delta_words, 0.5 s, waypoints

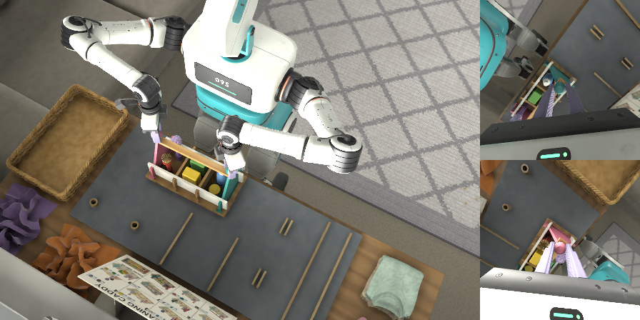R -229 1370 775, 0 100 0, 2 0 100, 28. L 8 1370 649, 0 100 0, 33 0 -95, 28. Base. Camera 1583, 3 89 45, 100 -3 0

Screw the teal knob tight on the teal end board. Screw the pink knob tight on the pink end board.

R left 1 down 2 cw 59 close 27 L right 2 down 2 near 1 cw 63 close 27 B500500500
